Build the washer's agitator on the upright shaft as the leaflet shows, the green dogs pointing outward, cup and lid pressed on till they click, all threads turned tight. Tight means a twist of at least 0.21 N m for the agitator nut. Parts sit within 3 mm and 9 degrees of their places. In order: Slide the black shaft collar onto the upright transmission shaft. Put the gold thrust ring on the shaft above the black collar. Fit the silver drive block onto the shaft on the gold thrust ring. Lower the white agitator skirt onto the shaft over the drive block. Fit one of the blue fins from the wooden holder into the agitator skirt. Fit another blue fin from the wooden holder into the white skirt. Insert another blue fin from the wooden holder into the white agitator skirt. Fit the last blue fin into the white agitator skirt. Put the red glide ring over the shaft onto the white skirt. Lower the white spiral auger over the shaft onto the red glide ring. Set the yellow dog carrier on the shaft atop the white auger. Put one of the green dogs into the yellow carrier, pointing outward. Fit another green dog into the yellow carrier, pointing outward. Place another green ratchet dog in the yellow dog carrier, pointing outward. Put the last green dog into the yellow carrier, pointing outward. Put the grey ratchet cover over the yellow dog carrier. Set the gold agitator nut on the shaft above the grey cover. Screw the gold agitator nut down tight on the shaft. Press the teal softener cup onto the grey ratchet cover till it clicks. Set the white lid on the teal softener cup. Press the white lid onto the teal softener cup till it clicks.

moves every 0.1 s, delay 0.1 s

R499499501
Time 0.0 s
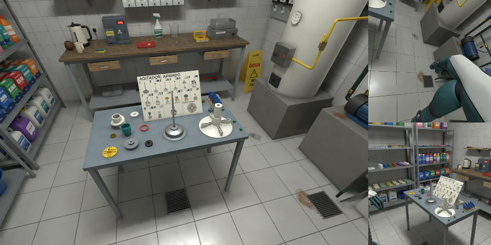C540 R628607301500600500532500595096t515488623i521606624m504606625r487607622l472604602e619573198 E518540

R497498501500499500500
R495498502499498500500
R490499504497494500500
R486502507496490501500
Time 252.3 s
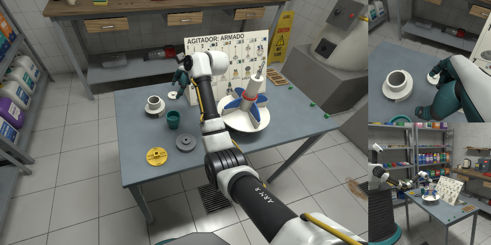C549 R496610391458590492477498597045t515506625i515588626m506544575r490540567l478539560e529600298 E482542

hold
hold
hold
hold
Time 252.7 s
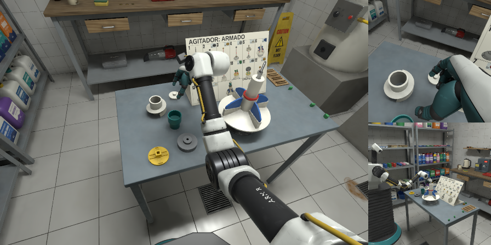C549 R498610391458591492477498597045t515506625i515588626m506544575r490540567l478539560e532601299 E482542

hold
R483506501500498498500
R469514505500497497500
R458519507500496496500
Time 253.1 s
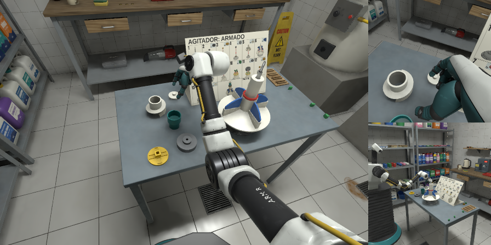C549 R497610391459591492477498597045t515506625i515588626m506544575r490540567l478539560e530600299 E482542

R461518506500496496500
R474511503501497497500
hold
hold
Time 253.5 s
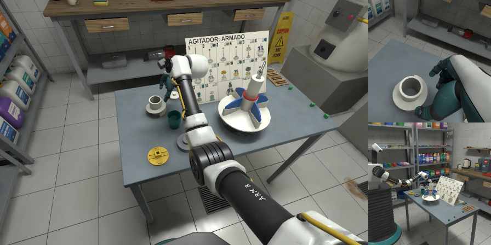C549 R483618394464593489471500596045t515506625i515588626m506544575r490540567l478539560e520595300 E482542

R500498498
hold
R495503499
R488512499
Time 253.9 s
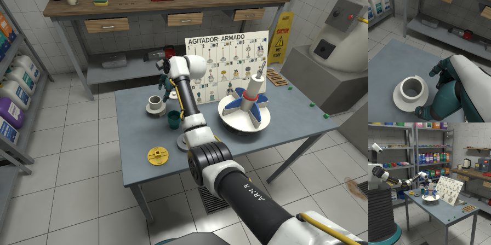C549 R482619394464593490471500596045t515506625i515588626m506544575r490540567l478539560e519596300 E482542

R483518498499500499500
R484519497
R487515497
R490512497
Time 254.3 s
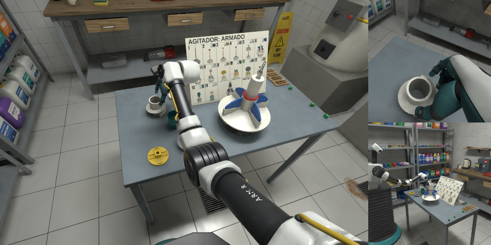C549 R477625394465593489471501596045t515506625i515588626m506544575r490540567l478539560e517595299 E482542

R493508497
hold
hold
hold
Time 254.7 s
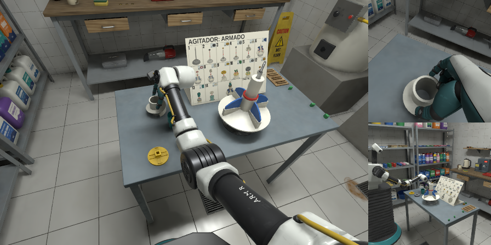C549 R475629393465593489471501596045t515506625i515588626m506544575r490540567l478539560e515596298 E482542

hold
hold
hold
R499498500
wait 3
Rt500505500i500497500
Rt500511500i500491500
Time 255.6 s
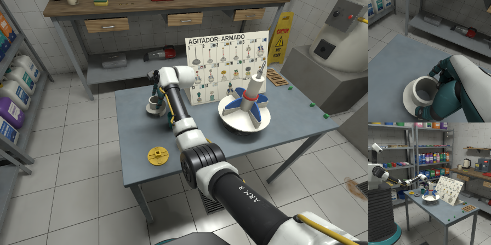C549 R475629394465593489471501596045t515506625i515588626m506544575r490540567l478539560e515595298 E482542

Rt500511500i500490500
Rt500510500i500490500
Rt500498500i500499500
Rt501505499i501492499m500500498r500500498l501500499
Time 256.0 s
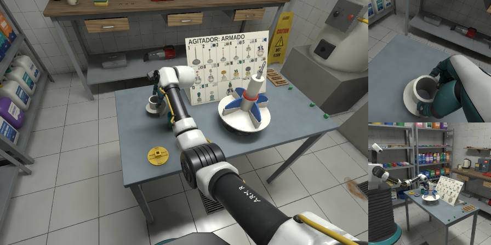C549 R475629394465593489471501596034t515513625i515580626m506544575r490540567l478539560e515595298 E482542

Rt501514498i501485498m500500497r500500497l501500497
Rt501520497i502481497m500500497r500500497
Rm500500497r500500497l501500497
Rt501522496i502479496m500500497r500500497
Rm500500497r500500497l500500498
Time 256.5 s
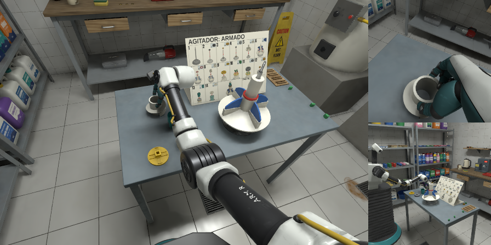C549 R475629394465593489471501596031t515515624i515578626m506544570r490540563l479539556e515595298 E482542

Rt502522496m500500497r500500497l500500498
Rm500500497r500500497l500500498
hold
R500492499m500500497r500501498l500501498
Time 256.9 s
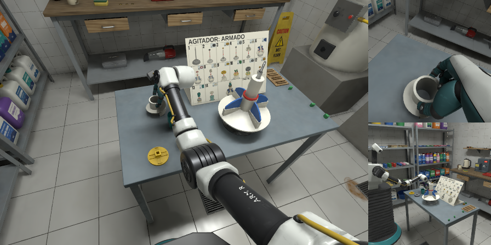C549 R475629394465593489471501596031t515515624i515578626m506544567r490540559l479539554e515595298 E482542

R500481498
R506467500
R517458501m500501498r499501499l500501499
R532456503501499500500
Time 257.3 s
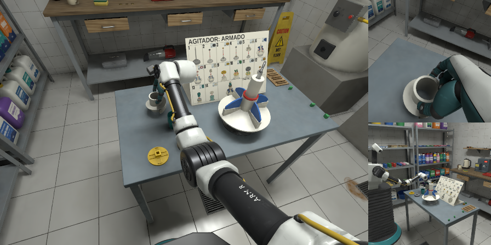C549 R476621394465593489471501596031t515515624i515578626m506544564r490540558l479540552e515594299 E482542

R544461504
R552467504499498500500r500501499l500501499
R556470503
R557472502498498499500
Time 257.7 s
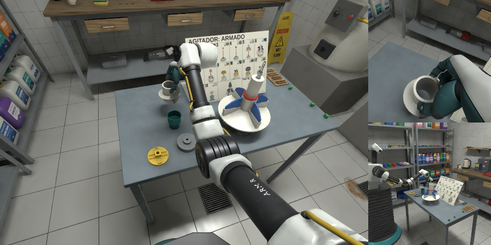C549 R493608395465593488470501595032t515515624i515578626m506545563r490541557l478542551e524593303 E482542

R557473501498498498500r500502499
R556474501497499498500
R555477500497499498500
R542483499
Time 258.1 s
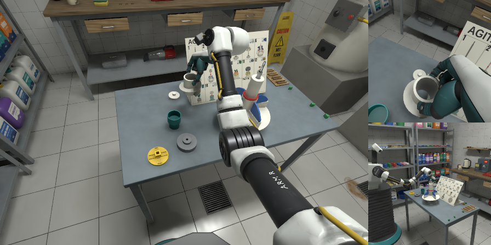C549 R514598396467593485468504595032t515515624i515578626m506545563r490543556l478542551e539589308 E482542

R523490499499500499500
hold
hold
hold
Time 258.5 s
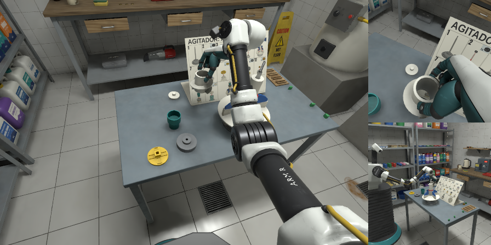C549 R523596396468593483468506595032t515515624i515578626m506545563r490543556l478542551e546586310 E482542

R499497498
R500492498e500493500
R500484498e500484499
R500475498e499473499
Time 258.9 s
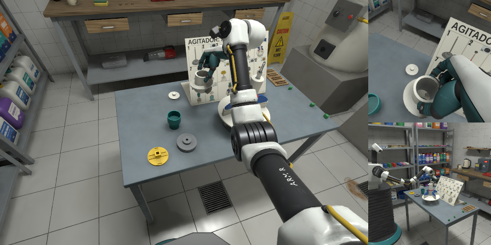C549 R523595396468593483468506595032t515515624i515578626m506545563r490543556l478542551e546586310 E482542

R499469498e499467499
R499468498e498466499
R499472499e499468498
R499477499500500500500e499470497
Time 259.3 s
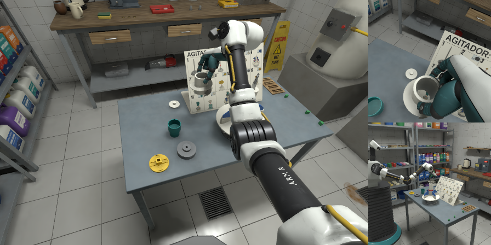C547 R522593400468593484468505595032t515515624i515578626m506545563r490543556l478542551e544584314 E482542

R499478499e500470497
R500477499e500470497
R500478498e500471497
R499477498e499470498
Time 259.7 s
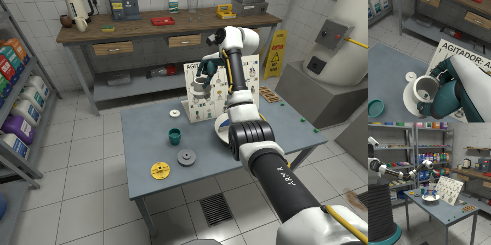C545 R520595403467593483468505594032t515515624i515578626m506545563r490543556l478542551e542583316 E482542

R499477499e499470498
R499480499e499472498
R499488499e500478498
hold
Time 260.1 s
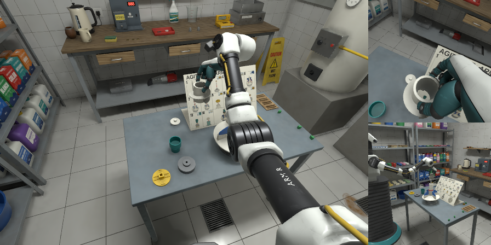C544 R519597406468593483468506594032t515515624i515578626m506545563r490543556l478542551e541582318 E482542

hold
hold
hold
R499496498500500500500
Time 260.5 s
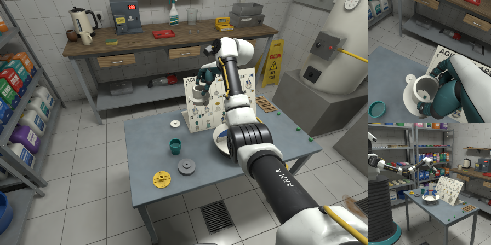C543 R519600407468593483468506594032t515515624i515578626m506545563r490543556l478542551e541582318 E482542

R502495498
R517487498501500500500
R535477500502501501500
R551469500503501502500
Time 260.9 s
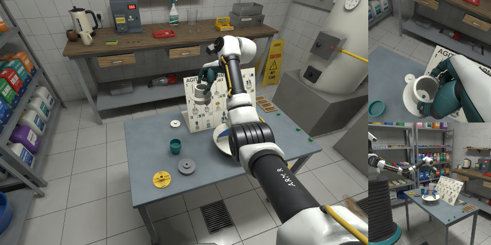C544 R523597407468593484468505594032t515515624i515578626m506545563r490543556l478542551e542581318 E482542

R557466499504501502500
R559466497504502502500
R558467495503502502500
R558469492503502501500
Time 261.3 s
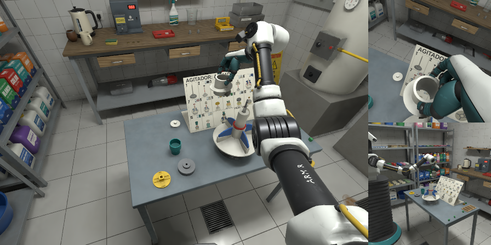C544 R544586407465593489470500595032t515515624i515578626m506545563r490543556l478542551e555576318 E482542

R560471489503502501500
R560479484
R560486478500501500500
R555498474497500499500
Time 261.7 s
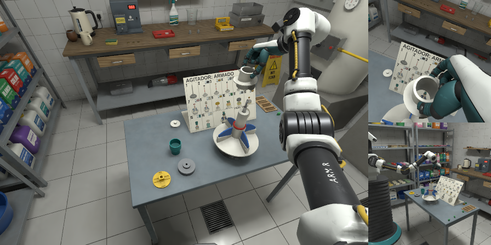C543 R567577403463593492472497596032t515515624i515578626m506545563r490543556l478542551e570570316 E482542

R547505473496499499500
R530506480
R513502489499499499500
hold
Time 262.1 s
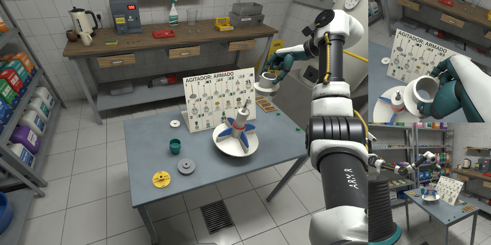C543 R582579395464593489471501596032t515515624i515578626m506545563r490543556l478542551e582569310 E482542

hold
hold
hold
hold
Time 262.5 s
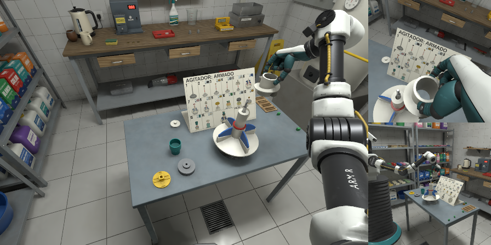C543 R582579394465593488471501596032t515515624i515578626m506545563r490543556l478542551e583569310 E482542

hold
R499498497
Rt501521496
hold
hold
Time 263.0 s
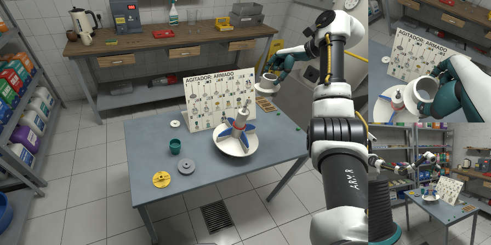C543 R583579394465593488471501596032t515515624i515578626m506545563r490543556l478542551e583569310 E482542

R483499494
R467500489
R456503486500500499500
R459505487
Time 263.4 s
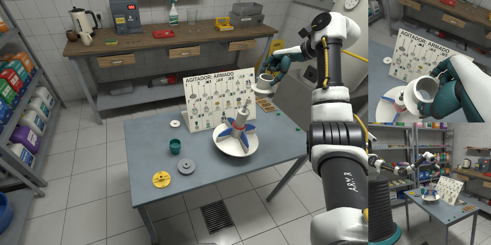C543 R577580393465593488471501596031t514515624i515578626m506545563r490543556l478542551e583573308 E482542

R471513490
R485523494
R495531497
R499534499
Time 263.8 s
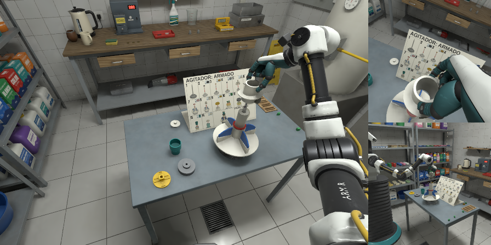C543 R566585390466593488471501596031t514515624i515578626m506545563r490543556l478542551e584581304 E482542

R499531499
R499525498
R499515498
R499507498
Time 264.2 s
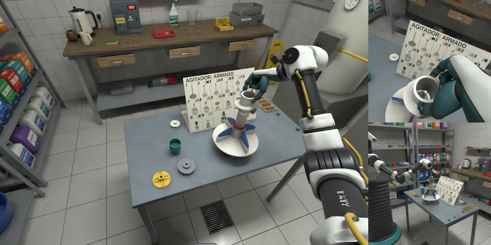C543 R565597390466593488471501596031t514515624i515578626m506545563r490543556l478542551e585586300 E482542

hold
R499500498
R499498499
R499498500
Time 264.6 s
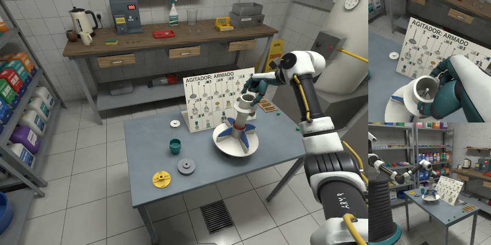C543 R565600390466593488471501596031t514515624i515578626m506545563r490543556l478542551e586587299 E482542

R500498500
hold
R500498498
R500498497
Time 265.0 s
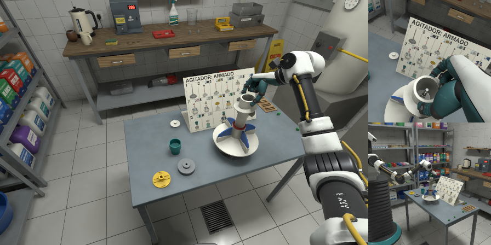C543 R566600390466593488471501596031t514515624i515578626m506545563r490543556l478542551e585587299 E482542

hold
R499498497
R499498498
R499498499
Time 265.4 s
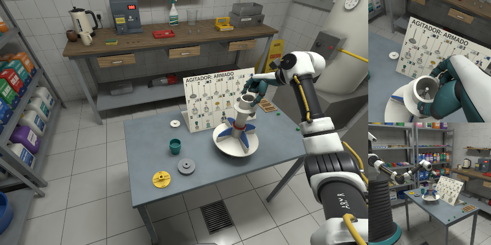C543 R566600389466593488471501596031t514515624i515578626m506545563r490543556l478542551e586588299 E482542

hold
R499498499
hold
hold
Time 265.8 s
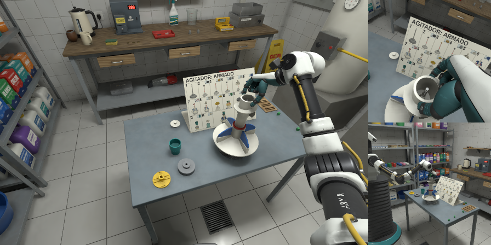C543 R566600390466593488471501596031t514515624i515578626m506545563r490543556l478542551e586588299 E482542

hold
hold
R498498499
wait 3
R499505499
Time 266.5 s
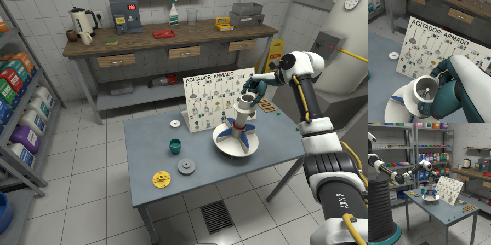C543 R565600390466593488471501596031t514515624i515578626m506545563r490543556l478542551e585588299 E482542

R499514499
R499526498
R500532498
R499531498
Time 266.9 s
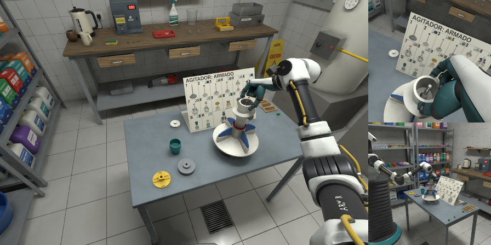C543 R565607390466593488471501596031t514515624i515578626m506545563r490543556l478542551e585590298 E482542

R499525499
R499518499
R499513498
R499506498
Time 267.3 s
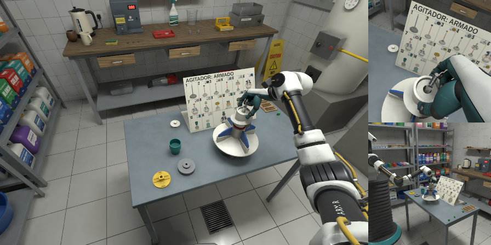C543 R565617390466593488471501596031t514515624i515578626m506545563r490543556l478542551e585593296 E482542

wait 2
R499500499t501511499i501489499
Rt500499500i500499500
Rt500498500i500502500
Rt500496500i500504500
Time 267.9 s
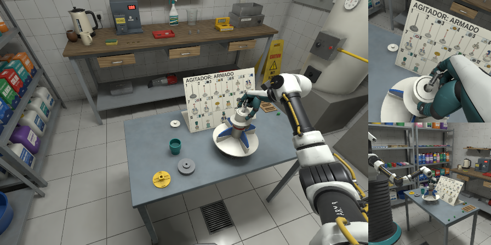C543 R565619390466593488471501596033t514514624i515579626m506545563r490543556l478542551e584594295 E482542

Rt500492500i500509500m500499503r500499502l500499501
Rm500499507r500496504l501498505
Rt500496500i500504500m500498507r500499505l500499503
Rt501500500m500500506r500499503l501499505
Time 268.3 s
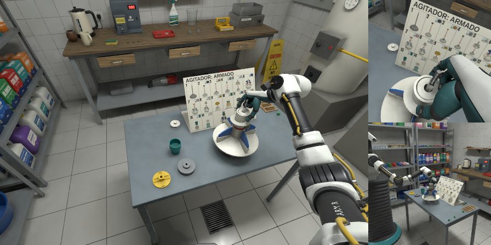C543 R565619390466593488471501596044t514507624i515587626m506544566r490542558l478541552e584594295 E482542

Rm500500505r500501504l501499504
Rr500500504
Rl500499502
Rm500500501r500500502l500500502
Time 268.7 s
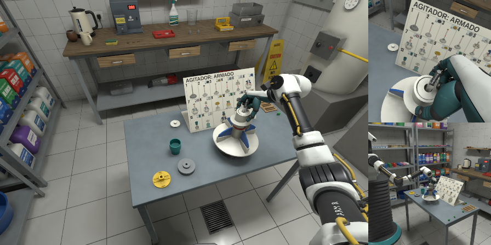C543 R565619390466593488471501596044t515506624i515588626m506543573r490541563l479539558e584594295 E482542

R503492499
R508482501r500499501
R514474503r500499501
R515470505
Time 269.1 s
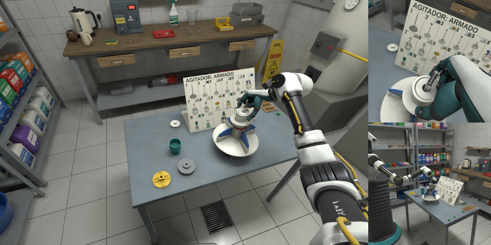C543 R567617390466593488471501596044t515506624i515588626m506543574r490541565l479539560e585593296 E482542

R513476503
R506485501
hold
hold
